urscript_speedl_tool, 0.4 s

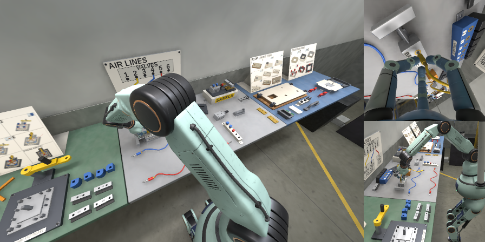R -214 576 453, 25 86 44, 43 -50 75, 18, tips 0 -20 147, 16 3 146, -15 1 147. Base. Head -25 48. Camera 1522, 0 74 67, 100 0 0

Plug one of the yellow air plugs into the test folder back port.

speedl(in_tool([0.000, 0.002, 0.000, 0.04, 0.01, 0.00]), a=5)
rq_move(216)
set_thumb([0.000, 0.000, 0.000])
set_index([0.003, 0.013, 0.000])
set_middle([-0.003, 0.019, 0.000])
set_base([0.000, 0.000, 0.000])
set_head([0.00, 0.00])
